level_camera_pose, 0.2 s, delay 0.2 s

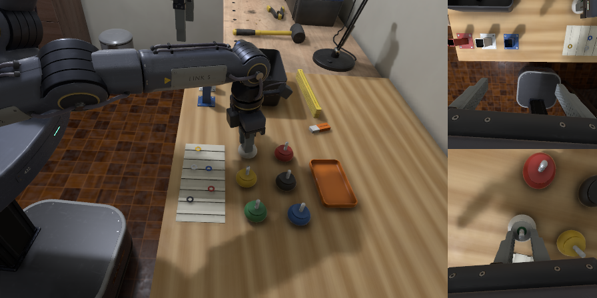R 90 510 540, 10 99 3, 30 0 -95, 25. L -73 298 722, 0 100 0, -7 0 -100, 110. Camera 551, 5 70 71, 100 -7 0
R522628385510599503530500405025 L482575431500600500493500400110

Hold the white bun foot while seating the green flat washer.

R522622385510599503530500405025 L482574431500600500493500400110
